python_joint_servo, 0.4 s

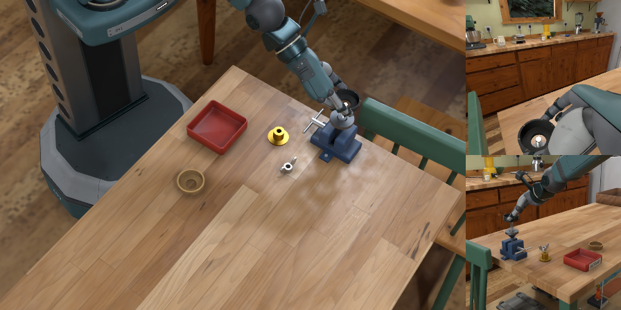R joints -8 25 96 5 58, 737 130 158, 39 57 -72, 82 -57 0, 31, tips 15 15 124, 15 78 125, 7 43 64. Torso joints 490. Camera 1205 -592 1165, -42 38 -83, 65 76 2
arm.servo_j([-0.136, 0.434, 1.668, 0.086, 1.015])
arm.gripper.move(0.031)
arm.move_thumb(0.015, 0.015, 0.124)
arm.move_index(0.015, 0.078, 0.125)
arm.move_middle(0.007, 0.043, 0.064)
torso.move(0.490)

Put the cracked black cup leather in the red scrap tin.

arm.servo_j([-0.076, 0.241, 1.855, 0.131, 0.955])
arm.gripper.move(0.016)
arm.move_thumb(0.015, 0.024, 0.123)
arm.move_index(0.016, 0.069, 0.124)
arm.move_middle(0.007, 0.044, 0.063)
